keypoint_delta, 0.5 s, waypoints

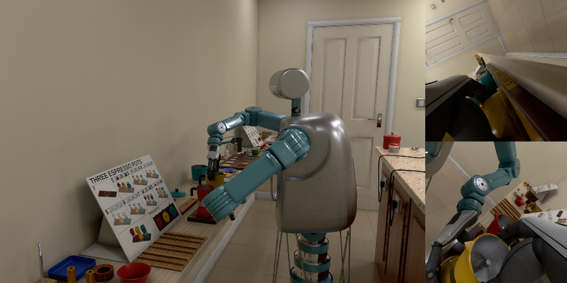R 8 394 1524, -1 100 0, -23 0 -97, 75, tips 17 4 125, 24 95 126, 6 93 125. L 14 507 1515, -76 34 55, -59 0 -81, 76, tips 15 -3 125, 23 -97 127, 6 -92 126. Base. Camera 551, 0 16 99, 100 0 0

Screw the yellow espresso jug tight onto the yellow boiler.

R498501501457499484546499515t499537495i498479500m500481498 L500501501508499512491501488t501459494i499514502m501522496 B500500500
